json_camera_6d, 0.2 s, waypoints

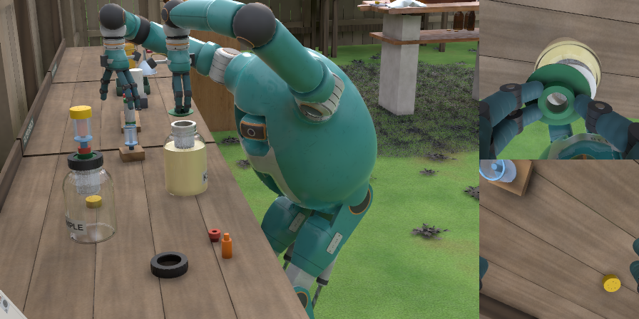R -349 -173 1817, 1 94 33, 72 22 -66, 126, tips 0 -75 145, 12 74 146, -12 74 146. L -155 -143 1655, 1 94 33, -28 -31 91, 26, tips 0 21 145, 12 -22 147, -12 -22 147. Base. Camera 657, -2 -94 -33
{"right": {"position": [-0.349, -0.173, 1.817], "rotation": [0.697, -0.241, 0.675, 0.717, 0.221, -0.661], "gripper": 0.126, "thumb": [0.000, -0.075, 0.145], "index": [0.012, 0.074, 0.146], "middle": [-0.012, 0.074, 0.146]}, "left": {"position": [-0.155, -0.143, 1.655], "rotation": [-0.960, 0.102, -0.262, -0.281, -0.311, 0.908], "gripper": 0.026, "thumb": [0.000, 0.021, 0.145], "index": [0.012, -0.022, 0.147], "middle": [-0.012, -0.022, 0.147]}, "base": [0.000, 0.000, 0.000]}

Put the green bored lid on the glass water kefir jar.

{"right": {"position": [-0.348, -0.173, 1.816], "rotation": [0.697, -0.240, 0.676, 0.717, 0.221, -0.661], "gripper": 0.126, "thumb": [0.000, -0.075, 0.145], "index": [0.012, 0.073, 0.146], "middle": [-0.012, 0.073, 0.146]}, "left": {"position": [-0.156, -0.155, 1.668], "rotation": [-0.963, 0.100, -0.251, -0.270, -0.322, 0.907], "gripper": 0.011, "thumb": [0.000, 0.014, 0.143], "index": [0.012, -0.016, 0.145], "middle": [-0.012, -0.015, 0.145]}, "base": [0.000, 0.000, 0.000]}
